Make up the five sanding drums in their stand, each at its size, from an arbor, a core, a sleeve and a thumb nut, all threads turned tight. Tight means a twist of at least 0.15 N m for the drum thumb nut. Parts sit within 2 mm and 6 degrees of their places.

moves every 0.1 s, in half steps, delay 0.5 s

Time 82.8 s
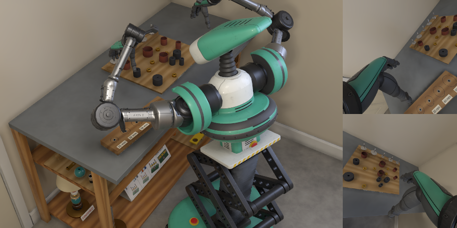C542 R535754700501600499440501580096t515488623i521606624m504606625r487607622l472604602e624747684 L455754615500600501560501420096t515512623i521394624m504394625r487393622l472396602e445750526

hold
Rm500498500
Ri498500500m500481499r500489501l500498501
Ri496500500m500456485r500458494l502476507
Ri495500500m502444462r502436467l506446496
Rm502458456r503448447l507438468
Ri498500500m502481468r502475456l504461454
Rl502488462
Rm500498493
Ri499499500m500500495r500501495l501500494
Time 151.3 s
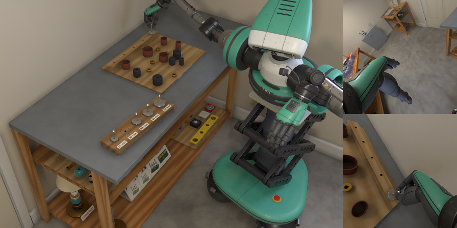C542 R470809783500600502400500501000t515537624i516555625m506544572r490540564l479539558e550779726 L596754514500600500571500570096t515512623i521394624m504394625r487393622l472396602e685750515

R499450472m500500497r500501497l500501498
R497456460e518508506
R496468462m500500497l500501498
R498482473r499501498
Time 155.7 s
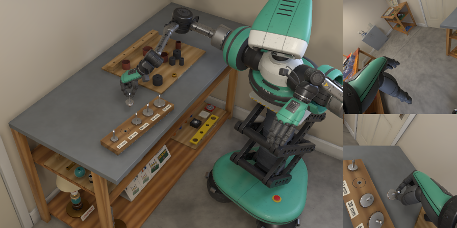C542 R456797610497600503400496509000t515537624i516555625m506545563r490542556l478542551e512748691 L596754514500600500571500570096t515512623i521394624m504394625r487393622l472396602e685750515

R496536475
R499526494
hold
hold
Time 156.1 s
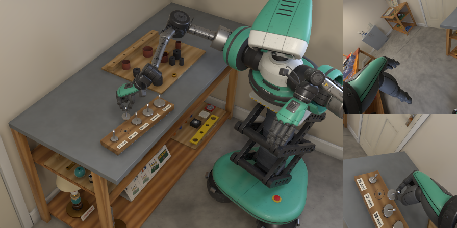C542 R455798588496600503401496510000t515537624i516555625m506545563r490542556l478542551e508740669 L596754514499600500571501570096t515512623i521394624m504394625r487393622l472396602e685750515

hold
hold
hold
hold
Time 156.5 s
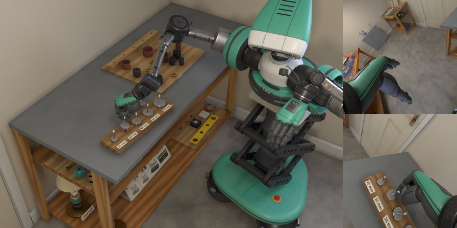C542 R454804583496600502401495510000t515537624i516555625m506545563r490542556l478542551e507741661 L596754514500600500571500570096t515512623i521394624m504394625r487393622l472396602e685750515

R498504503501500496500
R495510504499502492500
R495512504
R499510502500500497500
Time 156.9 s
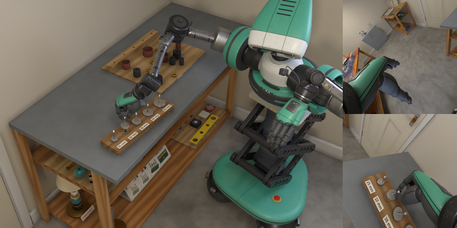C542 R454804583495600502401495510000t515537624i516555625m506545563r490542556l478542551e507741661 L596754514499600500571500570096t515512623i521394624m504394625r487393622l472396602e685750515

R500510500
R500510500
hold
hold
hold
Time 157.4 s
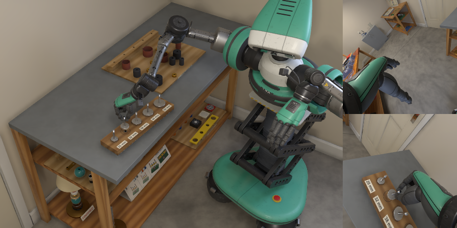C542 R453806583499600502401499511000t515537624i516555625m506545563r490542556l478542551e506742661 L596754514499600500571500570096t515512623i521394624m504394625r487393622l472396602e685750515

hold
hold
hold
hold
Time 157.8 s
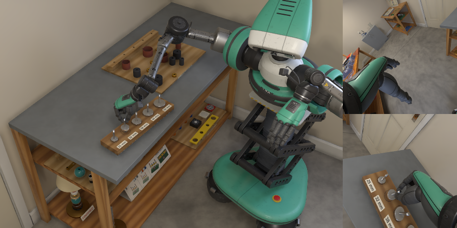C542 R453808583500600502401500510000t515537624i516555625m506545563r490542556l478542551e506743660 L596754514499600500571500570096t515512623i521394624m504394625r487393622l472396602e685750515

R502506501e496508499
R503514500e497512500
R500520500
R500518500
R500510500
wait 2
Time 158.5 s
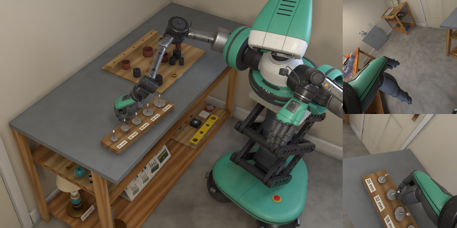C542 R454809583500600502401500510000t515537624i516555625m506545563r490542556l478542551e506743661 L596754514499600500571501570096t515512623i521394624m504394625r487393622l472396602e685750515

Rt500508498i501492498r500501500
Rt500503499i500497499
Rt500499500i500501500r500499500
R500498500t500499500r500499500
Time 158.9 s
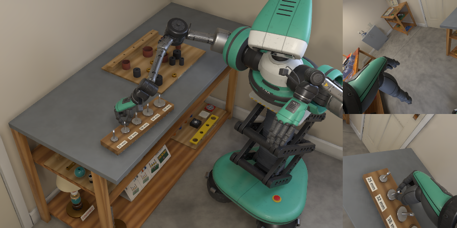C542 R453812583500600502401500510000t515537624i516555625m506545563r490542556l478542551e506745660 L596754514499600500571500570096t515512623i521394624m504394625r487393622l472396602e685750515

Rt500498500i500502500
R500496500t500498500i500502500
R502488501t500494500i499506500m500500502r500500501l500499501
R502480501t500493500i499508500m500501504r500499504
R502476501m500499506l500499504
R500478500m500499504r500499507l501498506
